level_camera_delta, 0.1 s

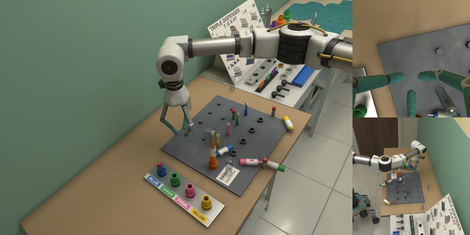R -55 667 657, 2 100 0, 99 -2 13, 26, tips 0 -19 199, 17 10 200, -17 10 200. Base. Camera 1610, -8 67 74, 99 11 0

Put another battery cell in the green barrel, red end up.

R562498555500489500501t500499500i500500500m500500500 B500500500
